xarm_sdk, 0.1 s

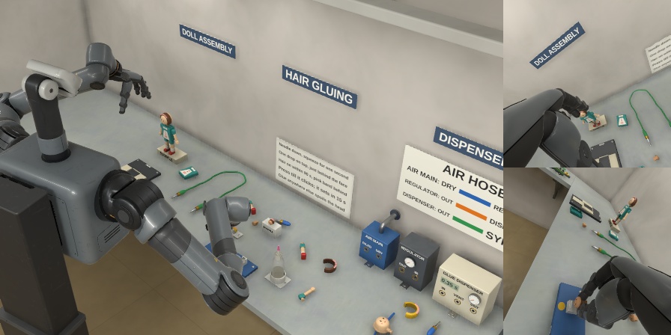R 443 -194 49, -1 0 -100, 59 81 -1, 0, tips 17 37 124, 24 56 125, 6 45 65, -13 42 58. L 533 176 405, 0 0 -100, -100 0 0, 96, tips 17 13 122, 29 -106 123, 6 -107 125, -18 -107 121. Camera -739 -1004 1334, 71 41 -58, 50 -87 -1
right.set_servo_cartesian([443.2, -194.3, 48.8, -179.7, -0.5, 144.1])
right.set_gripper_position(0)
right.move_thumb(16.7, 36.8, 123.8)
right.move_index(24.3, 56.5, 125.2)
right.move_middle(5.6, 44.7, 65.4)
right.move_ring(-13.4, 41.9, 58.2)
left.set_servo_cartesian([533.4, 175.9, 405.1, 179.9, 0.0, -90.0])
left.set_gripper_position(850)
left.move_thumb(16.9, 12.7, 121.9)
left.move_index(29.1, -106.0, 123.5)
left.move_middle(5.6, -106.9, 124.6)
left.move_ring(-18.0, -107.0, 121.0)

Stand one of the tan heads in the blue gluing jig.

right.set_servo_cartesian([444.3, -194.3, 43.2, -179.8, -0.4, 144.6])
right.move_thumb(18.9, 44.0, 121.7)
right.move_index(23.4, 48.9, 122.3)
right.move_middle(5.6, 44.7, 65.3)
right.move_ring(-13.2, 41.1, 58.6)
left.set_servo_cartesian([533.2, 175.8, 405.2, 179.9, 0.0, -90.0])
